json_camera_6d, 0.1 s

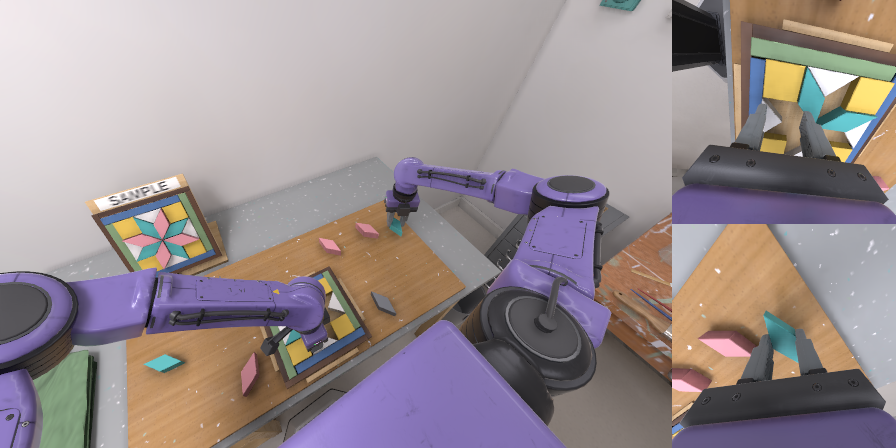R 200 -9 845, 0 63 78, 100 0 0, 33. L -60 275 619, 0 63 78, -47 -68 55, 48. Base. Camera 719, 0 -64 -77
{"right": {"position": [0.200, -0.009, 0.845], "rotation": [-0.001, -0.776, 0.631, 1.000, 0.000, 0.002], "gripper": 0.033}, "left": {"position": [-0.060, 0.275, 0.619], "rotation": [-0.881, 0.367, -0.299, -0.473, -0.684, 0.555], "gripper": 0.048}, "base": [0.000, 0.000, 0.000]}

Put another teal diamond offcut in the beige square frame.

{"right": {"position": [0.155, 0.019, 0.800], "rotation": [0.198, -0.755, 0.625, 0.980, 0.154, -0.125], "gripper": 0.024}, "left": {"position": [-0.124, 0.261, 0.620], "rotation": [-0.889, 0.355, -0.289, -0.458, -0.690, 0.560], "gripper": 0.049}, "base": [0.000, 0.000, 0.000]}
